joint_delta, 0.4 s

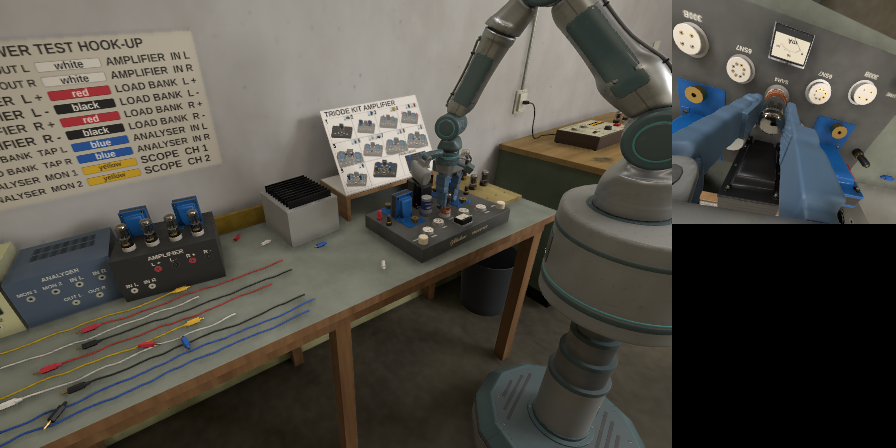R joints -5 35 121 -2 23 22, 488 37 93, 1 -1 -100, 26 97 -1, 26. Torso joints 253. Base. Camera 31 987 589, 62 -61 -49, -73 -69 -7

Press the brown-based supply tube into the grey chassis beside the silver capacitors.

R502497499513506486511 B500500500
